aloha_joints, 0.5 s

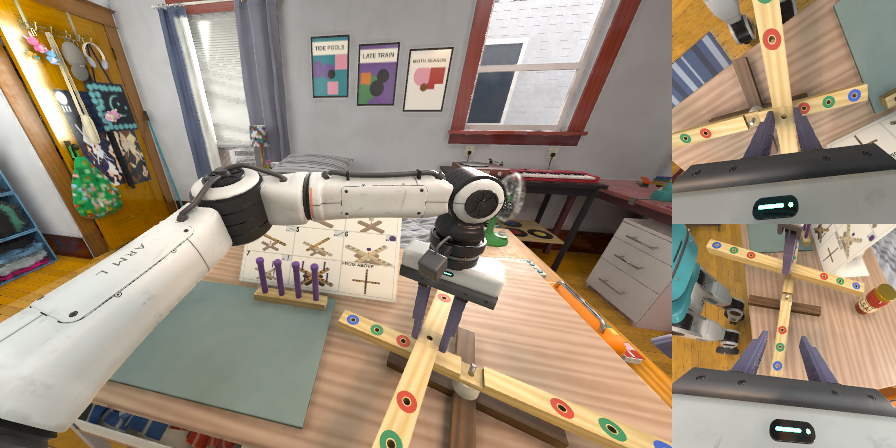R joints 128 65 -118 90 137 -81 116, 464 -269 214, 4 57 -82, 100 -6 0, 59. L joints 103 9 -92 80 103 -93 60, 468 -3 127, -1 0 -100, 18 98 0, 35. Torso joints 348. Base. Camera 154 38 476, 82 37 -43, 41 -91 0
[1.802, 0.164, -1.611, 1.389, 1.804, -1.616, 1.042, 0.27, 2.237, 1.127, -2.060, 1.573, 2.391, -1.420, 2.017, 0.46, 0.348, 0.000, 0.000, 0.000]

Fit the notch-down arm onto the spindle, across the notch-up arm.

[1.787, -0.006, -1.607, 1.148, 1.792, -1.626, 1.084, 0.19, 2.237, 1.127, -2.060, 1.574, 2.391, -1.419, 2.017, 0.46, 0.348, 0.000, 0.000, 0.000]
